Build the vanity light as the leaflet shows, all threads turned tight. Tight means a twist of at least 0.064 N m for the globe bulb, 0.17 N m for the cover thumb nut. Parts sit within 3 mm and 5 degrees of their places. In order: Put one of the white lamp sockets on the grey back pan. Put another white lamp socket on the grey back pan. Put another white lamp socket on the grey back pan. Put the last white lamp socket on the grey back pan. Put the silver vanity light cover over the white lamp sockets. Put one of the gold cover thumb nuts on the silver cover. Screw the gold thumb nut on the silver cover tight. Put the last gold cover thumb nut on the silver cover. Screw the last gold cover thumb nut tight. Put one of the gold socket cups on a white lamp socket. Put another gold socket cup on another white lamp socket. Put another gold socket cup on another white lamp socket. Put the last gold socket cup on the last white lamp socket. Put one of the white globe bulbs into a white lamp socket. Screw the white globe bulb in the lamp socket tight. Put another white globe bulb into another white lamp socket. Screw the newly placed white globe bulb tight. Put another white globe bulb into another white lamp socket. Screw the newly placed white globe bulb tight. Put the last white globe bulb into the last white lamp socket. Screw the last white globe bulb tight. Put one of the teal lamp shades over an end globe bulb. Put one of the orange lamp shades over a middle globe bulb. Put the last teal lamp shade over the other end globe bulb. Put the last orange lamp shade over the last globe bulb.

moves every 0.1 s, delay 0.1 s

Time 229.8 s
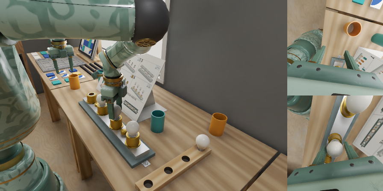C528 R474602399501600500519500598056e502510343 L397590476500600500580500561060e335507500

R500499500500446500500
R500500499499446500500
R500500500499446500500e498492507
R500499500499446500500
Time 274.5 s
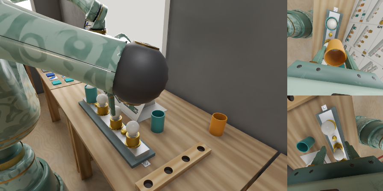C528 R483590385500600500415500448060e500525315 L458570435499600500579500561056e403490480

L520511479
L510510491
L503505498
hold
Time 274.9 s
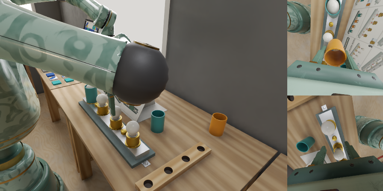C528 R483590385500600500415500448060e500525315 L466574427500600500579500561056e412495470

hold
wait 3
L499500501
hold
L500500500
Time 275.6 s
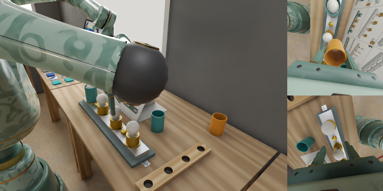C528 R483590385500600500415500448060e500526315 L465575427500600500579500561056e412495470

hold
hold
L492504497
L484510494
L478516492
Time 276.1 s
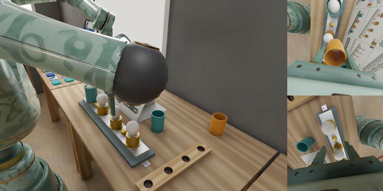C528 R483590385500600500415500448060e500525315 L463576426500600500579500561056e412495470

L477520491500500501500e500503501
L485524493e502511500
L495528497e504518498
L499527500
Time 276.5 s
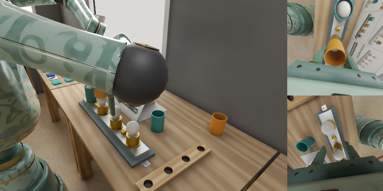C528 R483590385500600500415500448060e500526315 L456586423500600500579500561056e412498471

L500522500
L499518500
L499516499
L500516500
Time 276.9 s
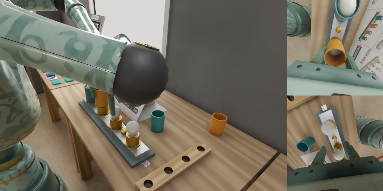C528 R483590385500600500415500448060e500526315 L456596423499600500579500561056e413506470

L500517500
L500517500
L500515500
L499509500
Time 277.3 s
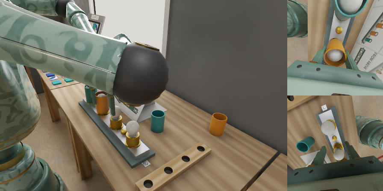C528 R483590385500600500415500448060e500526315 L456603423499600500579500561056e414511469

hold
hold
R507501504500499500520 L500499500500500500514
R516503510
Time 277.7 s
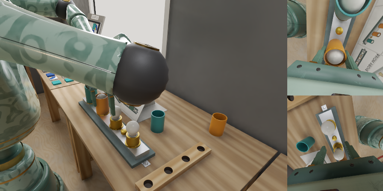C528 R483590386500600500415500448060e500526315 L456605423500600500579500561056e414513469

R528506518500498500500
R537508524500496499500 L500498500
R543509527500495499500 L500491500
R547510529500496499500 L500482501
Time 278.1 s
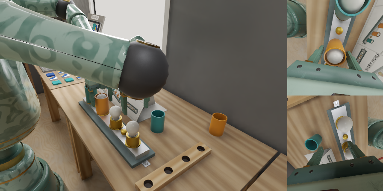C528 R496593394500600499417499444080e501526321 L456604423499600500579500561070e414513469

R544510528501496499500 L501471506
R538510524501496499500 L504465514
R526511516501497499500 L509473530500500500500
R514511508 L513487544
